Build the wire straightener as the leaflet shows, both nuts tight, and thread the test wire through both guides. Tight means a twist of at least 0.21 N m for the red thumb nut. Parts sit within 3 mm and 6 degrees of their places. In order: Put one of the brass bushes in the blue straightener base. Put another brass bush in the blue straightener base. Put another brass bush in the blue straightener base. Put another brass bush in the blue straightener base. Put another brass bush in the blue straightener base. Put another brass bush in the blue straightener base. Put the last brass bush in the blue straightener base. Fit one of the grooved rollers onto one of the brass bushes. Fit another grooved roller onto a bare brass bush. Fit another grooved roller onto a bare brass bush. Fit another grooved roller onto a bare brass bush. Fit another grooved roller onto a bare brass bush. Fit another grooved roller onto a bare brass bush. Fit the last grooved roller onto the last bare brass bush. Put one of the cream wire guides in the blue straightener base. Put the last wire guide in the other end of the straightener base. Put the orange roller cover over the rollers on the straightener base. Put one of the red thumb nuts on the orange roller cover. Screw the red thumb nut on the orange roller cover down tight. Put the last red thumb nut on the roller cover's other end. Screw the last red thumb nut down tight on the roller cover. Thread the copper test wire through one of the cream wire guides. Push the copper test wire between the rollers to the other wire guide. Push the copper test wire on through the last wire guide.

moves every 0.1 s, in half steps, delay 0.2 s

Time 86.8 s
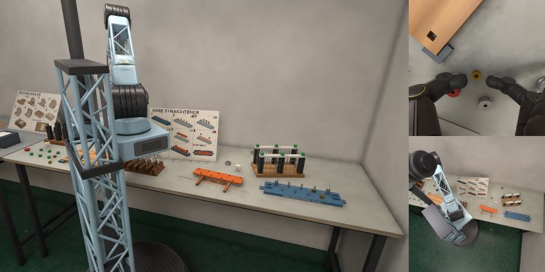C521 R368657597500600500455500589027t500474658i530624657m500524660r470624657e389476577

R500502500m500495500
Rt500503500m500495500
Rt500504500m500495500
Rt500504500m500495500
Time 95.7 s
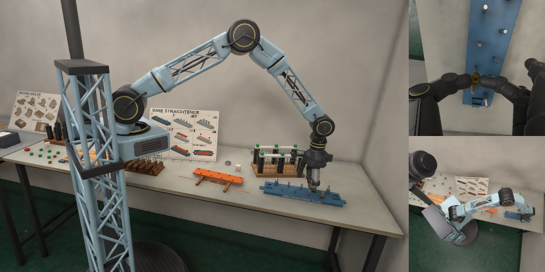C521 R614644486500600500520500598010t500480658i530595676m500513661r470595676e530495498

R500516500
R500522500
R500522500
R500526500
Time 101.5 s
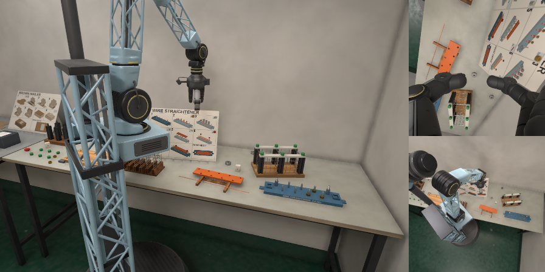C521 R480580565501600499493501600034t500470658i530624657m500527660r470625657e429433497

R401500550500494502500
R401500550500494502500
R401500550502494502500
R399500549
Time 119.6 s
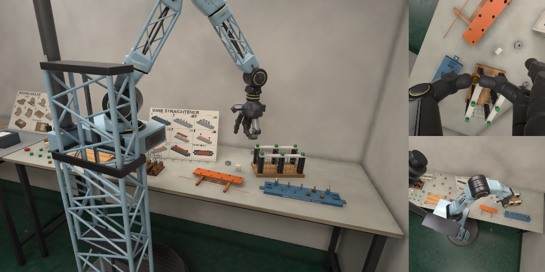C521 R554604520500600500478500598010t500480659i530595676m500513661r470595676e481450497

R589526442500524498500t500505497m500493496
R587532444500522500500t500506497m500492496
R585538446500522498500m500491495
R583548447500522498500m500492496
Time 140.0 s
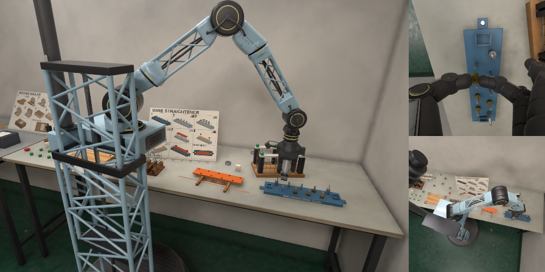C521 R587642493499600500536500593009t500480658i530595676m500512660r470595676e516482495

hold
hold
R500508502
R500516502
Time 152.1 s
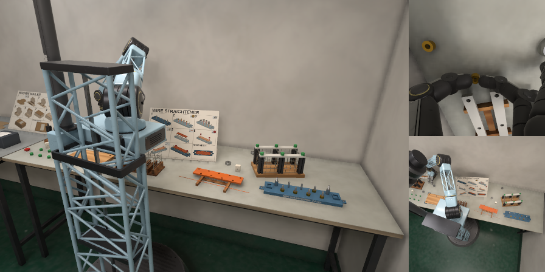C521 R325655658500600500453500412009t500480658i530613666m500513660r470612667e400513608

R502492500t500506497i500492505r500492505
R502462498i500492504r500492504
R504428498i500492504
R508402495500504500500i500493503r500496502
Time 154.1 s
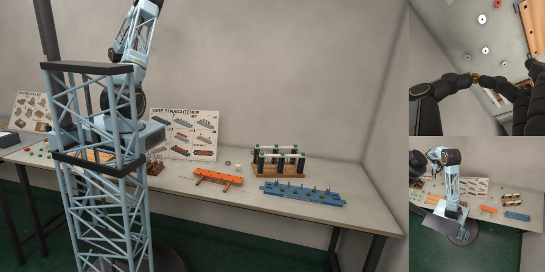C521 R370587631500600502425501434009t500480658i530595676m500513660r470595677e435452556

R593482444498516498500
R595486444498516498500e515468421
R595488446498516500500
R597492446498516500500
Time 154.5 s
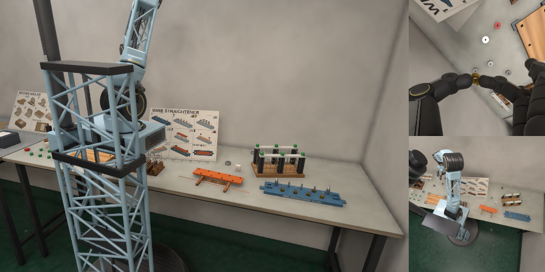C521 R388583621500600501418501442009t500480658i530595676m500513660r470595677e438445542

R595494446498514500500
R593496446498514498500
R595498446498516498500
R597500444498516498500
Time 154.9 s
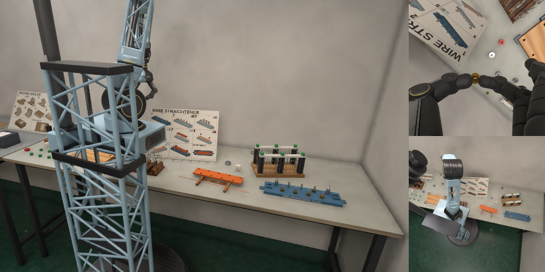C521 R411581608499600501412500453009t500480658i530595676m500513660r470595677e436437520

R597500444498516500500
R595500444498516500500
R595498446500516498500
R595500444500516498500
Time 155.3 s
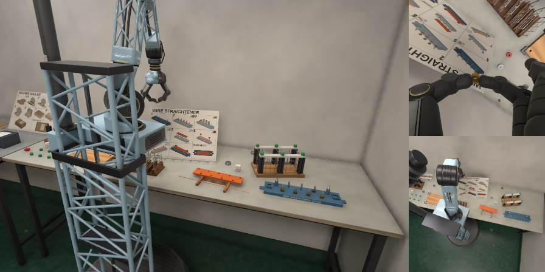C521 R432581595499600500407499464009t500480658i530595676m500513660r470595677e430434509

R595500444498516498500
R597500444498516498500
R597498446500516498500
R595498444500516498500
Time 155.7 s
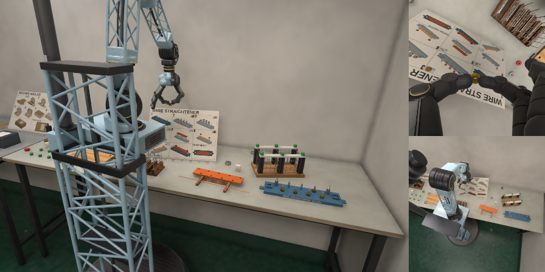C521 R453581583499600500403499476009t500480658i530595676m500513660r470595677e425433503

R587500446498514498500
R554500466498510498500
hold
hold
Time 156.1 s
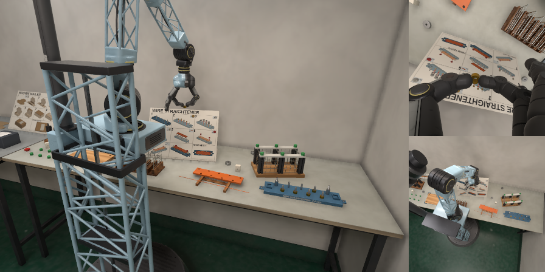C521 R472581572499600501401499487009t500480658i530595676m500513660r470595677e426433501

R498500502
hold
hold
R541500477500506498500
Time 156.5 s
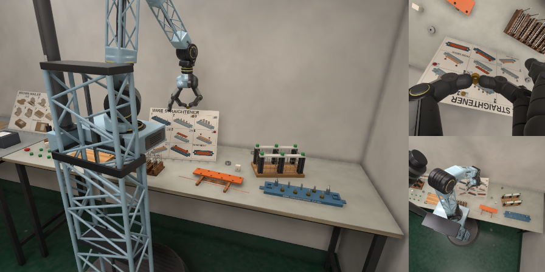C521 R473581572500600500401500487009t500480658i530595676m500513660r470595677e426433502

R581500453500514498500
R598500442500516500500
R597500444500516500500
R595500444500516500500
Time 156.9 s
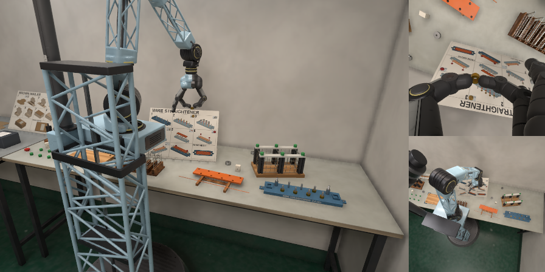C521 R484581565500600500400500494009t500480658i530595676m500513660r470595677e430433501

R596500442498516500500
R597500444498516498500e551508485
R595500446500516498500
R596500442500516498500
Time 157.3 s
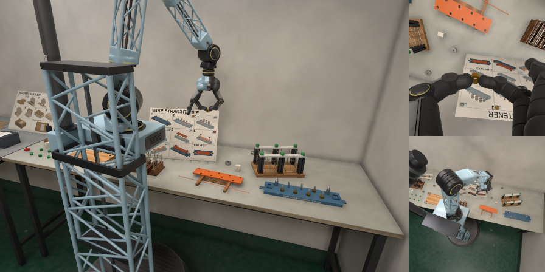C521 R505581553499600500400499506009t500480658i530595676m500513660r470595677e440435498

R596500442498516498500
R597500444498516498500
R595500446500516498500
R595500444500516498500
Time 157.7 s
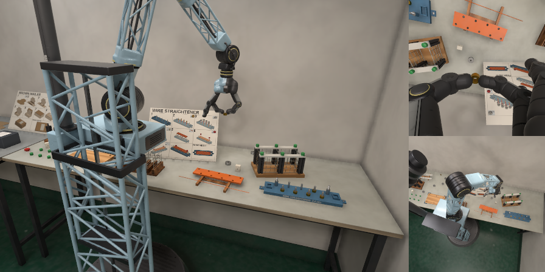C521 R525581541499600500402499517009t500480658i530595676m500513660r470595677e452437495

R595500444498516498500
R593500446498516498500
R593500446500516498500
R595500444500514498500
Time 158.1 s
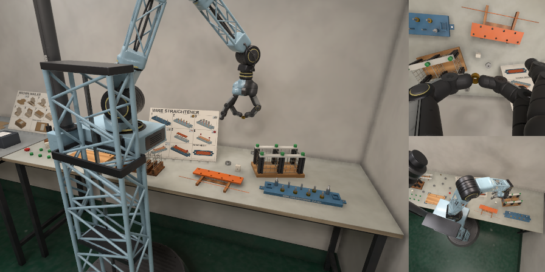C521 R546581529499600500404499529009t500480658i530595676m500513660r470595677e465442491

R595500444500514498500
R595500444500514498500
R593502446500514498500e559536476
R591510446498514498500e563540476
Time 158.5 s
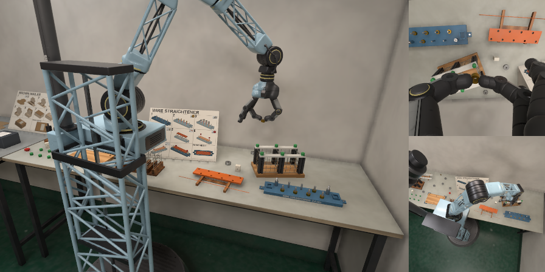C521 R567581517499600501408499540009t500480658i530595676m500513660r470595677e477448487

R591522446498516498500e565544480
R581544453500516498500e567548486
R568566462500514498500
R545586475500512498500
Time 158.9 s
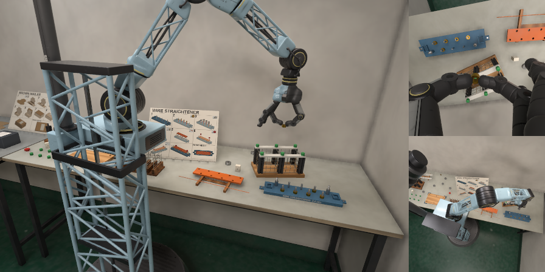C521 R587584505499600500413499550009t500480658i530595676m500513660r470595677e492458482

R521600491500512498500
R506608498500514498500
R500610502500514496500
R496610502500512498500
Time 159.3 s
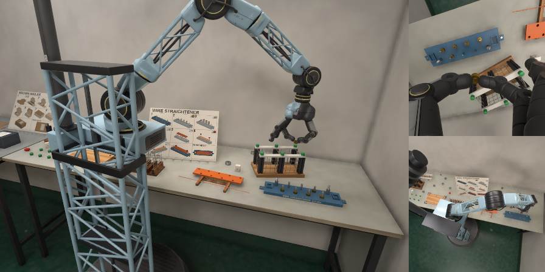C521 R596604500499600500419499558009t500480658i530595676m500513660r470594677e505470482

R496608504500512498500
R498606502
R498600502
R498578502
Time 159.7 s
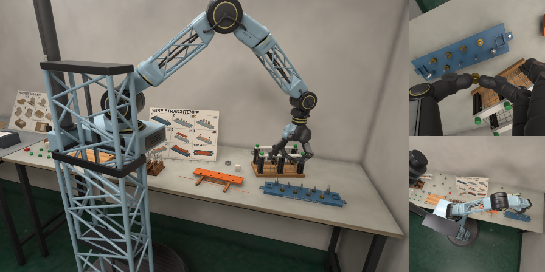C521 R596628500499600500425499566009t500480658i530595676m500513660r470594677e515481483

R498554502
R498526500
R498508500
hold
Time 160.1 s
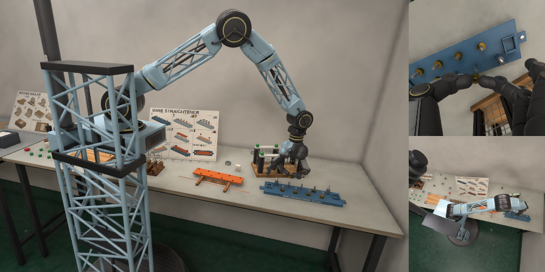C521 R596643501500600500425500566009t500480658i530595676m500513660r470594677e520488484

hold
hold
R498508498
R496516498
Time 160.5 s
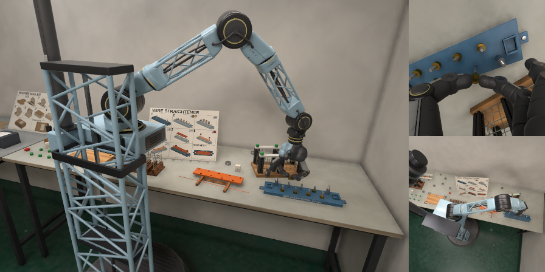C521 R596644501500600500425500566009t500480658i530595676m500513660r470594677e520488484

R496522498
R498522500
R500526500
R500530500
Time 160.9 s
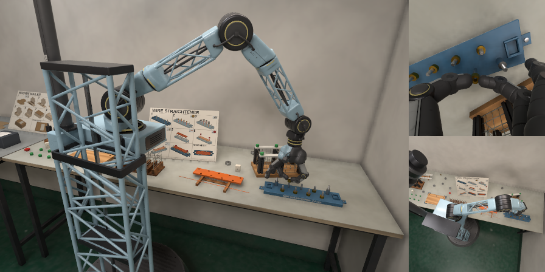C521 R595648500500600500425500566009t500480658i530595676m500513660r470594677e522491484

R500530500
R500524500
R498514500
hold
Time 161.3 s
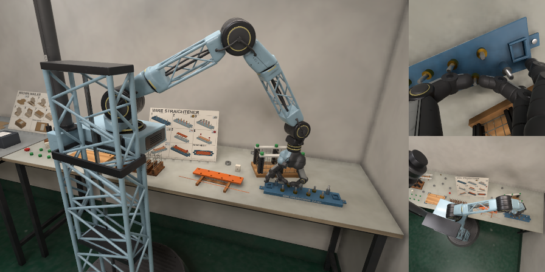C521 R595653500500600500425500566009t500480658i530596675m500513660r470594677e524495484

hold
hold
Rt500504498i500499501m500494498
R498504502t500501499m500498499
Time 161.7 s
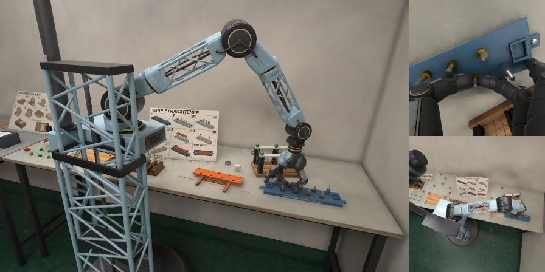C521 R595654500498600501425498566009t500480658i530596675m500513660r470594677e524496483

Rt500499500i500499500m500501500
Ri500500499
R498502500t500498500i500500499
R498496500i500500501m500502500
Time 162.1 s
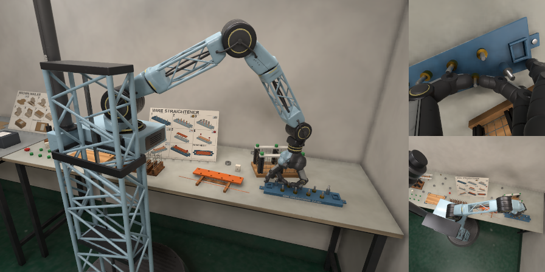C521 R595654500498600501425498566010t500480658i530596675m500513660r470594677e524495483

R498478500t500496500i500504499m500504500r500504498
R496456496t500494500i500508496m500508500r500513493
R489436481i500519489m500508500r500517491
R477428461t500498500i500519489r500516490
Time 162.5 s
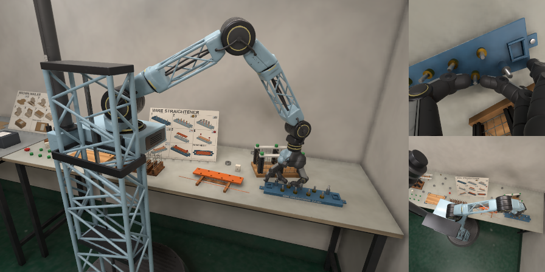C521 R595649500500600500425500566018t500476658i530600673m500517660r470599674e522491483

R457450449i500512492m500503500r500515489
R441478450i500510493r500512490
R433496492i500507494r500509493
R436500538r500505496
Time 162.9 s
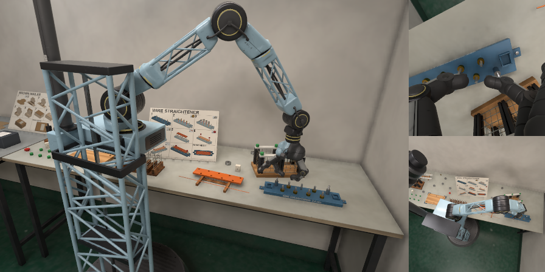C521 R588639492501600500425500566025t500474658i530617663m500523660r470617663e515482479

R451500555i500503498
R471500542r500501499
R487500519
hold
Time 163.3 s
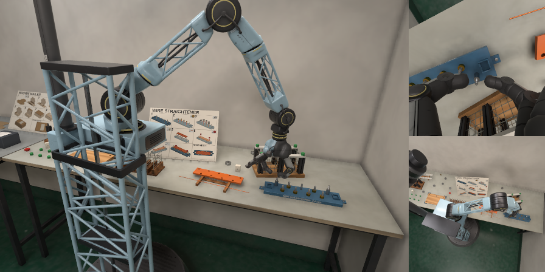C521 R576638499501600500425501566026t500474658i530625657m500523660r470624657e510475483

R498500502
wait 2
Rt500493508i500495504m500508507r500495504
Rt500475518i500485512m500528518r500485512
Rt500451519i500477516m500551518r500474517
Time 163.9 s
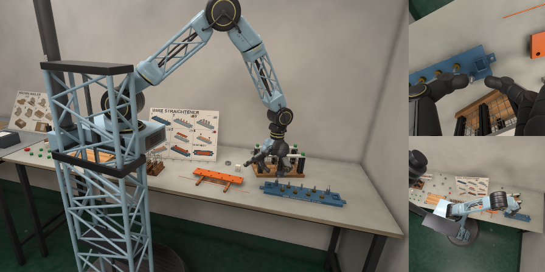C521 R575639500500600500425500566026t500474658i530624657m500523661r470624657e510475483

Rt500446510i500475515m500555508r500472516
Ri500481510m500537500r500480510
Ri500488505
Rt500489497m500506499
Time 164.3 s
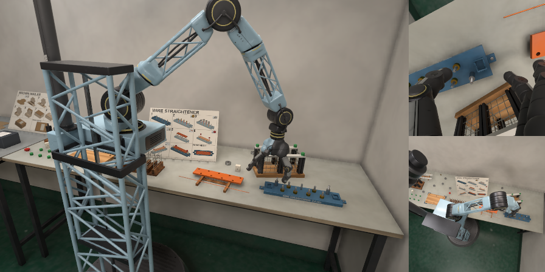C521 R575639500500600500425500566133t500424679i530599675m500580680r470596675e510475483

hold
R500494500t500500499i500498501m500499500r500497501
R500474502t500507499i500495500m500494500r500494500
R498450502t500510500i500491500m500491500r500491500
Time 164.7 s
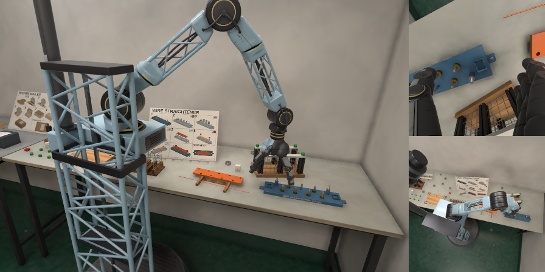C521 R575639500500600500425500566152t500409676i530591678m500591678r470591678e510475483

R492422505t500510500i500490500m500490500r500490500
R487404509502498502500t500509500i500490500m500490500r500490500
R477396515504496502500t500507500i500490500m500490500r500490500
R467398522504494502500t500505499i500490499m500490499r500490499e428440503
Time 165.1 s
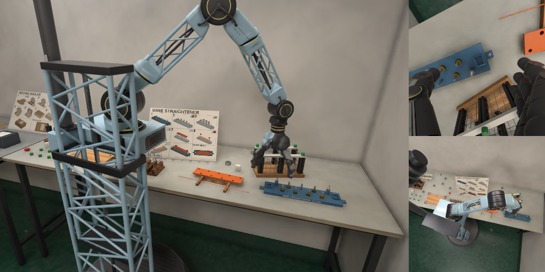C521 R574626500501600500425500566135t500420676i530579679m500579679r470579678e500465482

R458404531504494502500t500505499i500490499m500490499r500490499
R448412539504494504500t500506500i500490500m500490500r500490500
R439420544506494504500t500507500i500490500m500490500r500490500
R431430548506492504500t500508500i500489500m500489500r500489500
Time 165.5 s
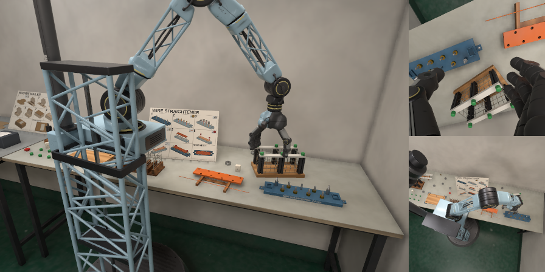C521 R566604506500600503422498563115t500427676i530566678m500566678r470566678e484453483

R425440555506492504500t500509500i500489500m500489500r500488500
R422448559506494504500t500509500i500489500m500489500r500488500
R420456561506494504500t500510500i500489500m500489500r500489500
R416460561506492506500t500510500i500488500m500488500r500489500
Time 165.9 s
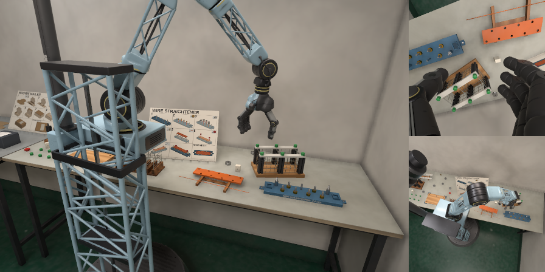C521 R551589517499600507419495558093t500436676i530553678m500553678r470552678e467443486

R414466564506492506500t500510500i500488500m500488500r500489500
R414472564506492504500t500510500i500488500m500488500r500488500
R412478566506492504500t500510500i500489500m500489500r500488500
R410482566506492506500t500511500i500489500m500489500r500489500
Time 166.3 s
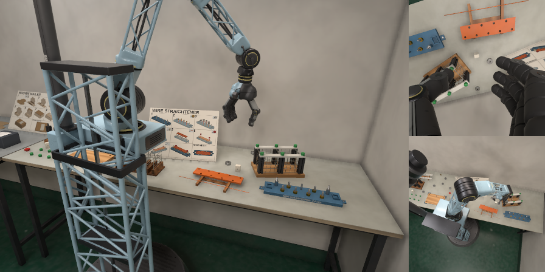C521 R535582529497599511417491555071t500446676i530541678m500540678r470540678e455438490

R412486566506494506500t500512500i500489500m500489500r500489500
R412488566506494504500t500512500i500488500m500488500r500489500
R410492566506492504500t500512500i500488500m500488500r500488500
R410494566506492506500t500512500i500494500m500495500r500494500
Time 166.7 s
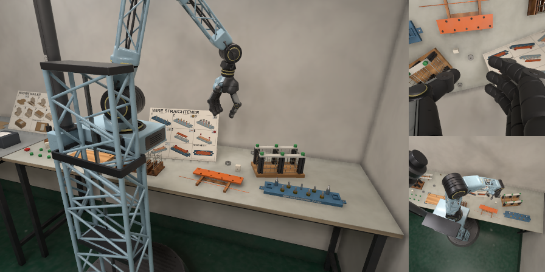C521 R514577544494599515414488549042t500460676i530525678m500525678r470525678e437434495

R410496568506492506500t500512500i500495500m500495500r500495500
R410498568506492506500t500512500i500496500m500496500r500497500
R410498566508492505500t500512500r500497500
R412500566508492505500t500503499
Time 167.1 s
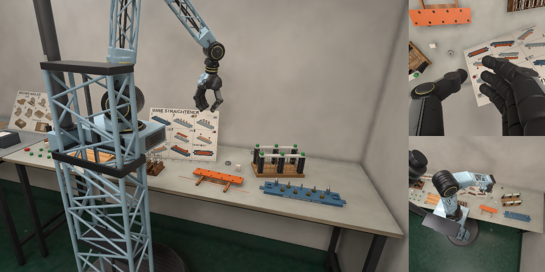C521 R494576559491598518412484544019t500473676i530516678m500516678r470516678e426433498

R412500566506492504500t500505498i500497499m500497499r500496499
R410500568506494504500t500503500i500499500m500500499r500499500
R408500568506494506500t500502500i500499500m500499500
R410500566506492506500t500504499i500499500m500499500r500499500
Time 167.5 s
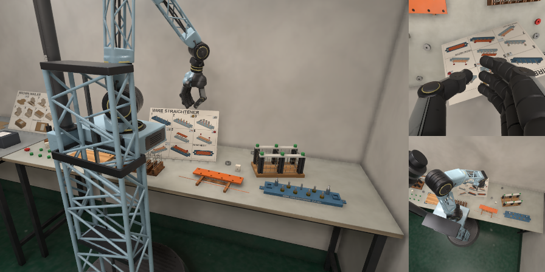C521 R475576573488597521410481538008t500481675i530513678m500512678r470512678e419432499

R410500566508492505500t500502500i500501500m500501500r500501500
R416500563508492505500m500501500
R448500539
R483502513
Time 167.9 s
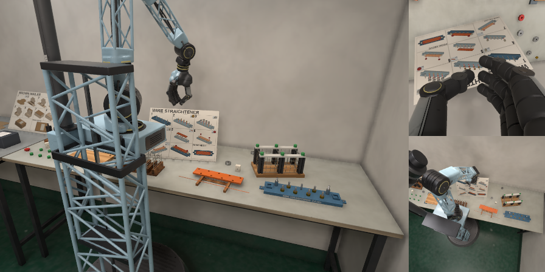C521 R456576587484596524408477533005t500484675i530513678m500512678r470512678e417432500

hold
R500500500
R494500506
R464500528502498502500
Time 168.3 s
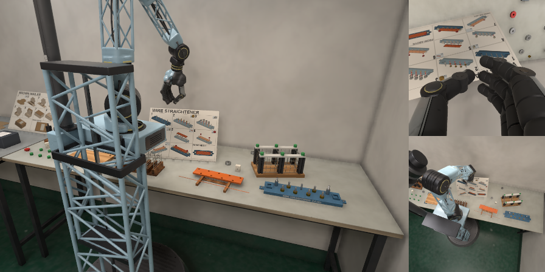C521 R451576590483595525408475531005t500484676i530513678m500513678r470513678e417432500

R429500553504494504500
R412500566504492504500
R410500568506494506500
R410500566506494506500e545504521
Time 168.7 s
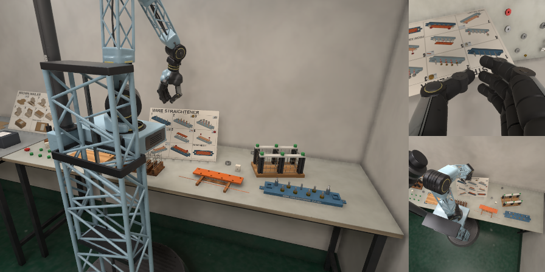C521 R441576598481595526408473528005t500484676i530513678m500513678r470513678e421433502

R410502566506492506500
R412502568506492506500
R410504566506494506500e569516548
R410506566506494506500e576524559
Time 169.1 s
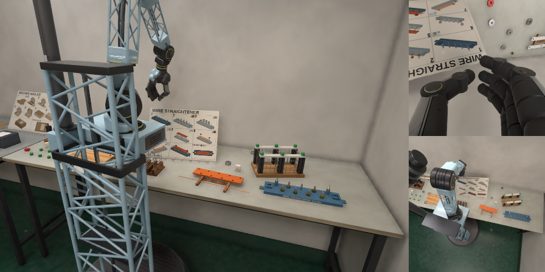C521 R424576610477593528407470523005t500484676i530513678m500513678r470513678e429434506

R412510566506494506500e573530570
R412514568506494506500e561534580
R410518568506494506500e550538587
R412522566504494506500e538542592
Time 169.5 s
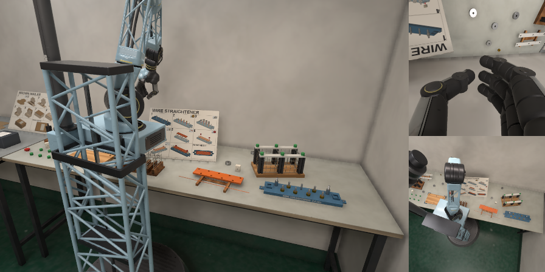C521 R402578626472591530407466517005t500484676i530513678m500513678r470513678e446440524

R414526564504494506500e526544595
R414530564506494506500e516546597
R416536561506494506500e508550598
R422540559506494504500e494550593
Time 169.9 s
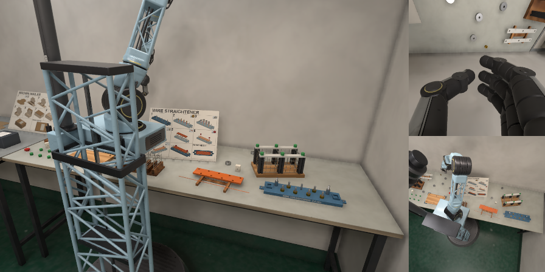C521 R383583640468589531408463512005t500484676i530513678m500513678r470513678e452449545

R427544555504494504500e475544584
R429552553504496506500e461542581
R431562552506496506500e455546581
R437574550506494504500
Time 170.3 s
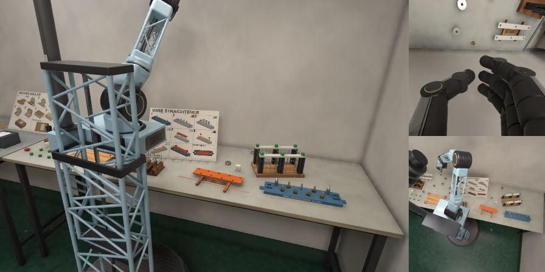C521 R366592653463588531409459507005t500484676i530513678m500513678r470513678e448460564

R441580544504494504500
R448588537504496504500
R458596533504496504500
R468600528504496504500
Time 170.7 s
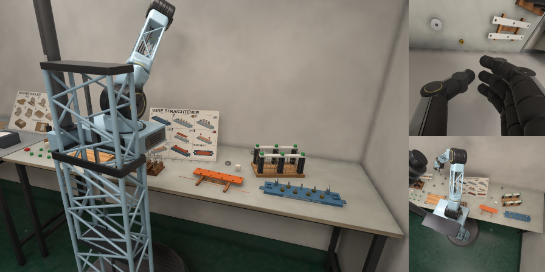C521 R353606662459586532410457502005t500484676i530513678m500513678r470513678e441470578

R475606522504496504500
R483606513504496504500
R491604509504498502500
R498586504
